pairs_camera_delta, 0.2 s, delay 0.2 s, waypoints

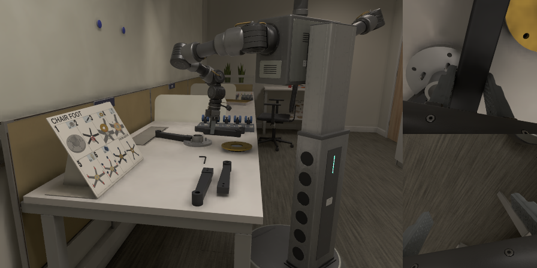R 805 -320 1834, 0 97 23, -82 13 -56, 110. L 55 -17 1561, -12 97 22, 12 23 -97, 37. Base. Camera 429, 0 -97 -24

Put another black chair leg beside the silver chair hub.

R: position x=+0 y=+0 z=-1 | L: position x=+25 y=+3 z=+27 rotation rx=+0.8 ry=+1.1 rz=-4.7 grip=-37 | base forward=+1 left=+0 turn_left=+0.0
